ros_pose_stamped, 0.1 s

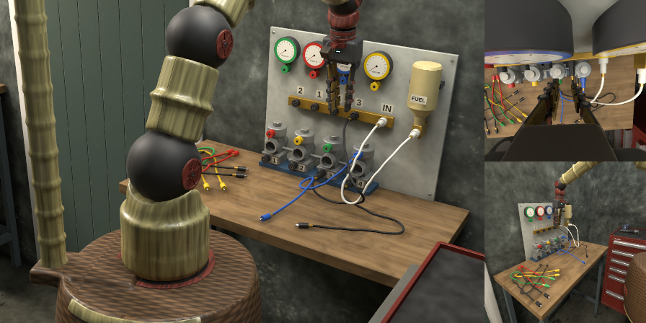R 685 -286 248, 13 -6 -99, -42 -91 0, 26. Base. Camera -915 -297 746, 91 15 -39, 18 -98 3
pose: {position: {x: 0.6846, y: -0.2858, z: 0.2483}, orientation: {x: 0.974, y: -0.213, z: 0.072, w: 0.015}}
gripper: {position: 0.0263}
base: {forward: 0.0000, left: 0.0000, turn_left: 0.000}

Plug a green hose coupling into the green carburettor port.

pose: {position: {x: 0.7051, y: -0.2312, z: 0.2579}, orientation: {x: 0.964, y: -0.257, z: 0.062, w: 0.019}}
gripper: {position: 0.0183}
base: {forward: -0.0001, left: 0.0001, turn_left: 0.000}
